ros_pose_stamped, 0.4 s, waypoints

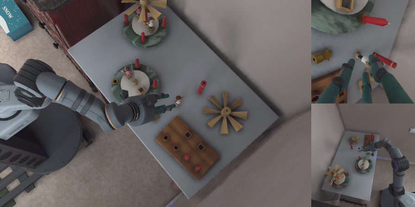R 557 -441 83, 70 -9 -71, 47 80 37, 39. Camera 323 -652 1051, 20 23 -95, 77 -63 0
pose: {position: {x: 0.5567, y: -0.4410, z: 0.0833}, orientation: {x: 0.304, y: 0.872, z: 0.080, w: 0.376}}
gripper: {position: 0.0388}

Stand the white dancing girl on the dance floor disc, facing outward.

pose: {position: {x: 0.5945, y: -0.4520, z: 0.0471}, orientation: {x: 0.314, y: 0.869, z: 0.071, w: 0.376}}
